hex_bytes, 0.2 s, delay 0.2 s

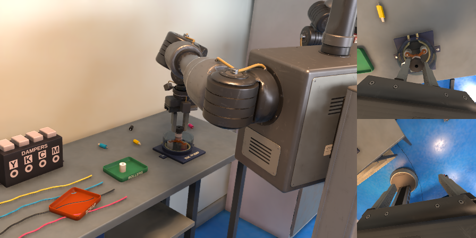R 480 451 1414, 0 100 0, 87 0 50, 110. L 49 606 1397, 0 100 0, 91 0 42, 32. Base. Camera 700, 3 38 93, 100 -8 0

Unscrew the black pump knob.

800800800800800800000800800800800800800C28800800800
